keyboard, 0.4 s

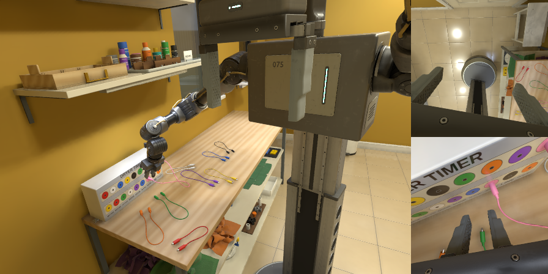R -333 594 1024, -38 87 32, 64 0 77, 27. L 50 76 290, 0 100 0, -73 0 69, 110. Base. Camera 717, -3 38 93, 100 8 0

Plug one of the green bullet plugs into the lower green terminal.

R> d21 f54 s31 k3 e3 l3
